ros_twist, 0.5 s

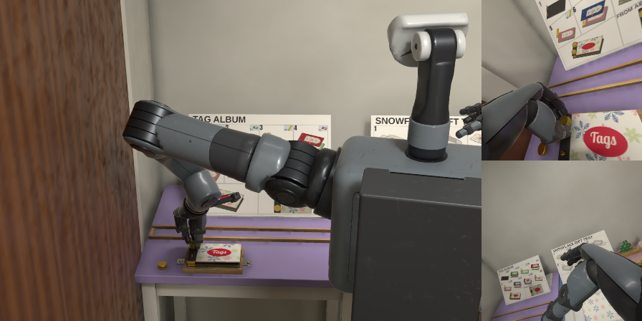R 490 -92 1213, 12 86 -50, 99 -15 -1, 96, tips 17 -13 122, 29 106 123, 6 107 125, -18 107 121. L 437 542 854, 0 -1 -100, -74 -67 1, 18, tips 17 -29 124, 25 -64 124, 6 -64 125, -14 -43 57. Base. Camera -1015 39 1787, 88 23 -42, 25 -97 -1

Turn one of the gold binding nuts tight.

right_twist: {linear: {x: 0.000, y: 0.000, z: 0.000}, angular: {x: 0.00, y: 0.00, z: 0.00}}
right_gripper: {position: 0.096}
right_thumb: {thumb_x: 0.000, thumb_y: 0.000, thumb_z: 0.000}
right_index: {index_x: 0.000, index_y: 0.000, index_z: 0.000}
right_middle: {middle_x: 0.000, middle_y: 0.000, middle_z: 0.000}
right_ring: {ring_x: 0.000, ring_y: 0.000, ring_z: 0.000}
left_twist: {linear: {x: 0.006, y: 0.001, z: 0.006}, angular: {x: 0.02, y: 0.00, z: 1.85}}
left_gripper: {position: 0.030}
left_thumb: {thumb_x: -0.001, thumb_y: 0.010, thumb_z: 0.001}
left_index: {index_x: 0.000, index_y: -0.012, index_z: 0.001}
left_middle: {middle_x: 0.000, middle_y: -0.013, middle_z: -0.001}
left_ring: {ring_x: 0.000, ring_y: 0.001, ring_z: 0.011}
cmd_vel: {linear: {x: 0.000, y: 0.000}, angular: {z: 0.000}}
